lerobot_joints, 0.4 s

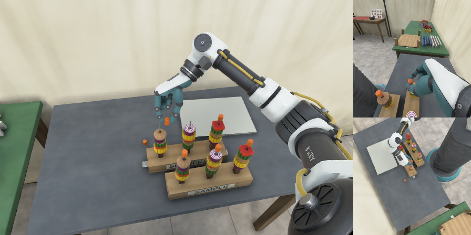R joints 15 59 91 106 -89 -21, 402 -370 276, -33 44 -83, 77 63 3, 4, tips 15 33 124, 16 61 126, 7 44 66, -10 42 59, -21 41 54. Torso joints 450. Base. Camera 120 -40 791, 39 -52 -76, -77 -63 4
{"j1.pos": 15.4, "j2.pos": 58.6, "j3.pos": 91.2, "j4.pos": 105.6, "j5.pos": -88.6, "j6.pos": -20.9, "grip.pos": 4, "thumb_x.pos": 15.4, "thumb_y.pos": 33.4, "thumb_z.pos": 124.2, "index_x.pos": 16.0, "index_y.pos": 60.5, "index_z.pos": 125.6, "middle_x.pos": 6.8, "middle_y.pos": 44.0, "middle_z.pos": 66.4, "ring_x.pos": -10.2, "ring_y.pos": 41.7, "ring_z.pos": 59.4, "little_x.pos": -21.3, "little_y.pos": 40.7, "little_z.pos": 53.9, "t1.pos": 450.4, "forward.pos": 0.0, "left.pos": 0.0, "turn_left.pos": 0.0}

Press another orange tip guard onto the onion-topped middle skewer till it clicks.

{"j1.pos": 19.8, "j2.pos": 60.2, "j3.pos": 78.3, "j4.pos": 106.5, "j5.pos": -103.4, "j6.pos": -36.2, "grip.pos": 0, "thumb_x.pos": 15.7, "thumb_y.pos": 37.6, "thumb_z.pos": 123.2, "index_x.pos": 16.5, "index_y.pos": 56.4, "index_z.pos": 124.5, "middle_x.pos": 6.7, "middle_y.pos": 44.1, "middle_z.pos": 65.8, "ring_x.pos": -10.4, "ring_y.pos": 41.7, "ring_z.pos": 59.2, "little_x.pos": -20.8, "little_y.pos": 40.7, "little_z.pos": 54.2, "t1.pos": 450.4, "forward.pos": -0.1, "left.pos": -0.2, "turn_left.pos": 0.0}
